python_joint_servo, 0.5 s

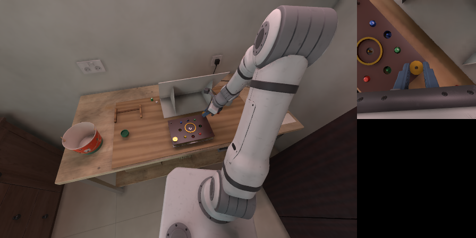R joints 7 27 125 48 31 -118, 508 34 918, 14 37 -92, 94 -35 0, 25. Torso joints 521. Base. Head 5 54. Camera -4 156 1543, 59 5 -81, 8 -100 0
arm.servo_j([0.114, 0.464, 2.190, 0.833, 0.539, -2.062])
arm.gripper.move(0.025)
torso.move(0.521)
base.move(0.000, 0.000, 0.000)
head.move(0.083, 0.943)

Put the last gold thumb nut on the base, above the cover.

arm.servo_j([0.116, 0.507, 2.191, 0.890, 0.511, -2.131])
arm.gripper.move(0.000)
head.move(0.082, 0.943)
